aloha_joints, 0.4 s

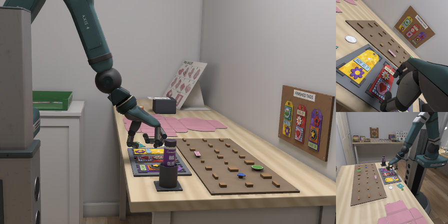R joints 93 19 140 -16 -1, 49 -425 34, -1 -1 -100, -5 -100 1, 27, tips 16 18 107, 16 76 107, 6 43 74. Torso joints 595. Base. Camera -1050 -303 343, 97 -16 -17, -16 -99 4
[1.632, 0.340, 2.437, -0.287, -0.012, 0.28, 0.016, 0.018, 0.107, 0.016, 0.076, 0.107, 0.006, 0.043, 0.074, 0.595, 0.000, 0.000, 0.000]

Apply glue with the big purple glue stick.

[1.744, 0.192, 2.363, -0.067, -0.008, 0.28, 0.016, 0.018, 0.107, 0.016, 0.076, 0.107, 0.006, 0.043, 0.074, 0.595, 0.000, 0.000, 0.000]
